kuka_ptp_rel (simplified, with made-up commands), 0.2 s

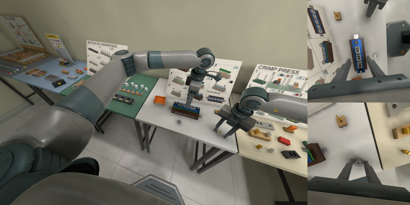R joints 90 48 -100 121 -94 82 -79, 512 -227 798, -1 0 -100, -47 -89 0, 45. L joints 89 13 -85 91 89 -95 -13, 601 -20 880, 0 1 -100, -100 1 0, 63. Torso joints 598. Camera 131 26 1324, 65 24 -73, 35 -94 0

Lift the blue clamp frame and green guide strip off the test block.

R: PTP_REL {A1 0.08, A2 0.01, A3 0.04, A4 0.01, A5 0.09, A6 0.05, A7 -0.01}
L: PTP_REL {A1 -1.17, A2 0.04, A3 -0.75, A4 0.08, A5 -1.15, A6 0.99, A7 -0.02}
SET_torso({t1 -0.8})
